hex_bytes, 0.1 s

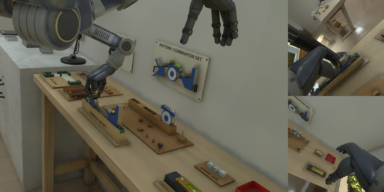R 151 92 680, 0 100 0, 83 0 56, 96, tips 15 -12 123, 21 106 124, 4 106 125, -13 107 122, -28 104 102. L -153 433 1131, 0 100 0, 91 0 41, 10, tips 15 -35 124, 24 -60 125, 6 -60 125, -10 -43 56, -22 -41 51. Base. Camera 534, 4 34 94, 99 -12 0

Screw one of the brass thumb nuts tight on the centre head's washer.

8008008008008008000008008008008008008008008008008008008008008008008057FB8008017FE68BE468008208078007F28018007EA807800800800800800800800800800
